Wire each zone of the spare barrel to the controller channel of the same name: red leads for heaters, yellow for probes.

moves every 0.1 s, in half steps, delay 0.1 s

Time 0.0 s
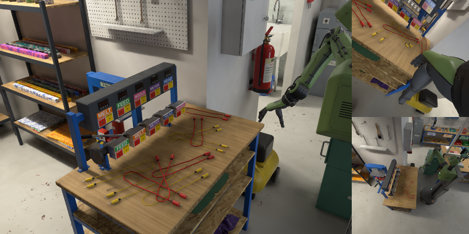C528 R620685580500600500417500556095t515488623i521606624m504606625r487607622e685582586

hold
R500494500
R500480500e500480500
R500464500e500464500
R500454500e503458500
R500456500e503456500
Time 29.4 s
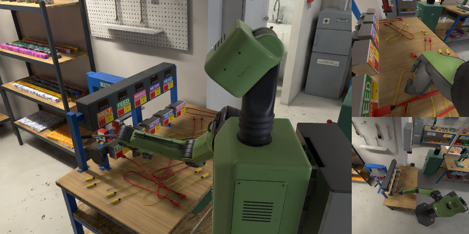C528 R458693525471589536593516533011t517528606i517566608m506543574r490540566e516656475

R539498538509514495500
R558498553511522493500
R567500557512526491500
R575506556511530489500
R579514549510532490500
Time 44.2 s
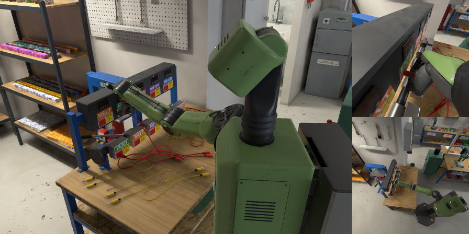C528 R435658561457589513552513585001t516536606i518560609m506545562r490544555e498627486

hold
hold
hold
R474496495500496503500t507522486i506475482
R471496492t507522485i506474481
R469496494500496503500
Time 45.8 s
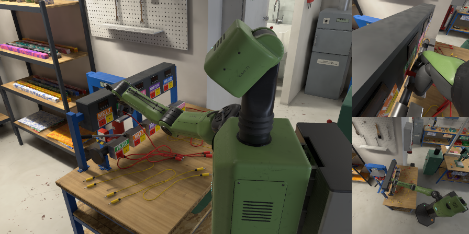C528 R433658561457589514551511586004t514536605i517566610m506545562r490544555e497628485

R549458480512500484500t502494501i500501498m500499506r500497506
R562470472516498477500r500497506
R565492475514488465500t502497501i500499500m500500506r500498507
R565510482509478456500m500500506r500499505
R562520485507474449500t501499500m500500505
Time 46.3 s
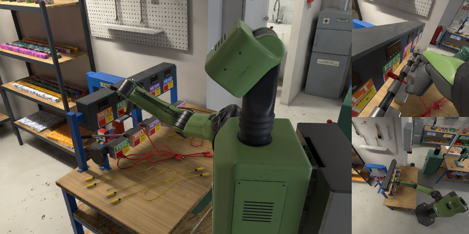C528 R446651557472593523548493587011t516529606i517567608m506544569r490540562e509633489

R561520487505474448500m500500503
R561518484504474450500r500500501
R559516483504474450500m500500501
R558516484504474450500
R557514486504476450500
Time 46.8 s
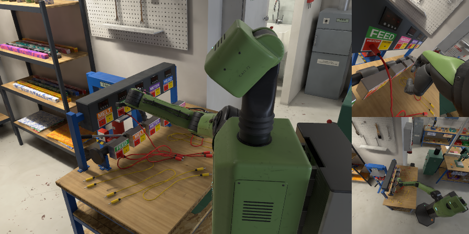C528 R466656553514595527514471595011t517528606i517566608m506544574r490540566e523635492

R548512487503480457500
R537510488501484466500
R521506493500490480500
hold
hold
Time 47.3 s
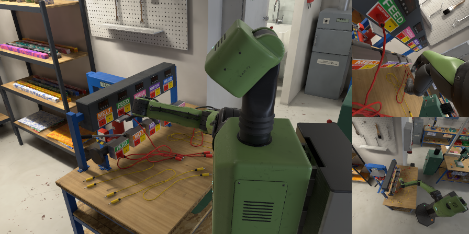C528 R476659551537587533491468594011t517528606i517566608m506543574r490540566e533634495

hold
R500498500
R500492500e500492500
R500478500e500478500
R500464500e500464500
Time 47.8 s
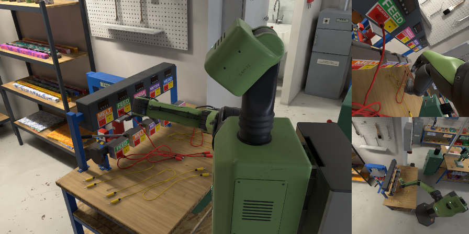C528 R476658551537587533491468594011t517528606i517566608m506543574r490540566e533634495

R501452498e500456500
R501444498e499450502
R501442498e499450502
R500450500e500454500
R500454500e500454500
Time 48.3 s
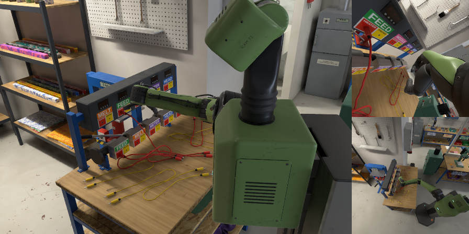C528 R476644551537587533491468594011t517528606i517566608m506543574r490540566e533622495

R501454498e500454500
R501452498e500454500
R501452498e500454500
R500458500e500456500
R500466500e503458500
